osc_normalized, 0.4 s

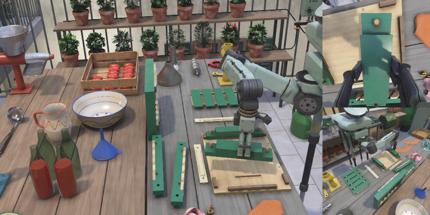R 559 254 991, 4 -1 -100, 20 98 0, 59. Base. Camera 866 1417 1848, 0 -87 -50, -100 3 -5

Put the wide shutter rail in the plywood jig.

[-0.176, 0.284, -0.256, -0.003, -0.007, 0.247, 0.16, 0.000, 0.000, 0.000]
